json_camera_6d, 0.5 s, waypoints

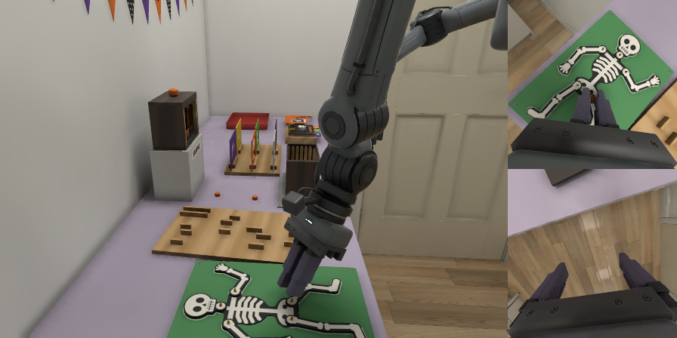R 347 -23 1170, 0 93 37, 19 -36 91, 94. L 60 184 589, -40 91 12, -49 -32 81, 14. Base. Camera 441, -1 -93 -37
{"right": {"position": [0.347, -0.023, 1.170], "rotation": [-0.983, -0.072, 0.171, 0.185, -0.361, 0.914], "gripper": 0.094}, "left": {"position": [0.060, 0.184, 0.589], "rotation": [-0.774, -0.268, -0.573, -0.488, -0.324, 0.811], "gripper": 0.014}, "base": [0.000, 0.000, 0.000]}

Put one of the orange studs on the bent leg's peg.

{"right": {"position": [0.347, -0.023, 1.170], "rotation": [-0.983, -0.072, 0.171, 0.185, -0.361, 0.914], "gripper": 0.094}, "left": {"position": [0.060, 0.189, 0.591], "rotation": [-0.774, -0.269, -0.573, -0.488, -0.323, 0.811], "gripper": 0.000}, "base": [0.000, 0.000, 0.000]}
